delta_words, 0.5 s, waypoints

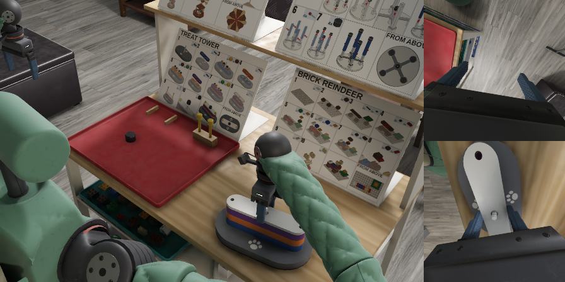R 151 882 848, 0 100 0, 49 0 87, 54. L -639 763 1384, 0 100 0, -86 0 52, 110. Camera 989, 1 61 79, 100 -1 0

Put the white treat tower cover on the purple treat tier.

R down 1 tipaway 0 open 10 L right 0 tipaway 0
